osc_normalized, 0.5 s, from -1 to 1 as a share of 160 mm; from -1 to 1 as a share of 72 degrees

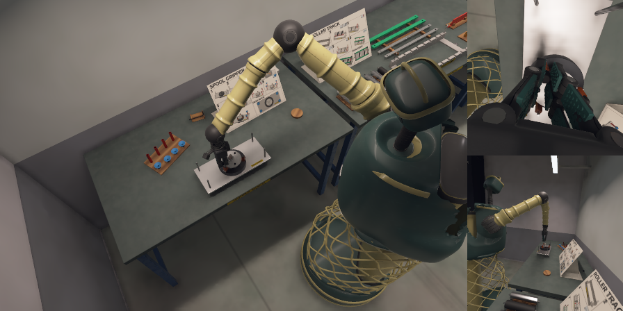R 736 17 1005, 1 -1 -100, 66 -75 1, 11. Base. Camera 275 723 2289, 27 -49 -83, -93 -34 -11

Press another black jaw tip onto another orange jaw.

[-0.017, -0.013, -0.203, 0.000, 0.000, 0.000, 1.00, 0.000, 0.000, 0.000]
